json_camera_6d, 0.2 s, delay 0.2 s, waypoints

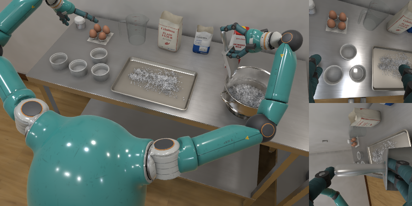R 282 -241 1010, -68 -17 72, 37 76 53, 83, tips 0 -51 145, 12 49 147, -12 49 147. L -323 -358 1129, 33 18 93, 93 9 -35, 126, tips 0 75 145, 12 -74 147, -12 -74 147. Camera 1866, 2 -63 -78
{"right": {"position": [0.282, -0.241, 1.010], "rotation": [0.639, -0.621, 0.454, 0.366, 0.764, 0.532], "gripper": 0.083, "thumb": [0.000, -0.051, 0.145], "index": [0.012, 0.049, 0.147], "middle": [-0.012, 0.049, 0.147]}, "left": {"position": [-0.323, -0.358, 1.129], "rotation": [0.150, -0.980, 0.132, 0.930, 0.095, -0.354], "gripper": 0.126, "thumb": [0.000, 0.075, 0.145], "index": [0.012, -0.074, 0.147], "middle": [-0.012, -0.074, 0.147]}}

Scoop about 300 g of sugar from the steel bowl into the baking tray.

{"right": {"position": [0.341, -0.228, 0.984], "rotation": [0.635, -0.622, 0.457, 0.316, 0.750, 0.582], "gripper": 0.068, "thumb": [0.000, -0.012, 0.138], "index": [0.012, 0.018, 0.143], "middle": [-0.012, 0.018, 0.143]}, "left": {"position": [-0.322, -0.359, 1.128], "rotation": [0.150, -0.979, 0.136, 0.932, 0.094, -0.351], "gripper": 0.126, "thumb": [0.000, 0.075, 0.145], "index": [0.012, -0.074, 0.147], "middle": [-0.012, -0.074, 0.147]}}
